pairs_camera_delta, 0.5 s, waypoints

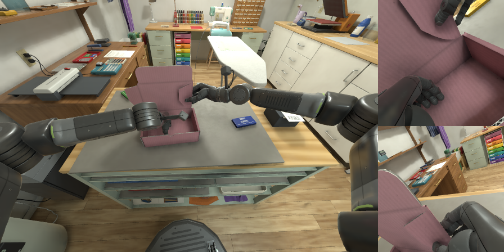R -8 -119 550, -88 41 24, -15 -73 67, 5, tips 15 39 122, 21 58 125, 4 60 125, -13 60 122, -27 57 109. L -96 22 573, 7 65 75, 5 75 -66, 58, tips 15 -10 124, 21 -84 125, 4 -83 125, -13 -85 121, -27 -87 109. Base. Head -9 39. Camera 467, 2 -67 -74

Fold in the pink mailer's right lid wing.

R: position x=+29 y=+0 z=+3 rotation rx=-0.1 ry=+0.1 rz=+0.0 grip=+17 thumb thumb_x=+0 thumb_y=-9 thumb_z=+1 index index_x=+0 index_y=+8 index_z=+0 middle middle_x=+0 middle_y=+7 middle_z=+0 ring ring_x=+0 ring_y=+6 ring_z=-1 little little_x=+1 little_y=+10 little_z=+0 | L: position x=-1 y=+9 z=+8 rotation rx=-1.1 ry=+0.1 rz=-0.1 grip=+8 thumb thumb_x=-1 thumb_y=+1 thumb_z=+0 index index_x=+0 index_y=+1 index_z=+0 middle middle_x=+0 middle_y=-13 middle_z=+2 ring ring_x=+0 ring_y=+0 ring_z=+0 little little_x=+0 little_y=-1 little_z=+0 | base forward=+0 left=+0 turn_left=+0.0
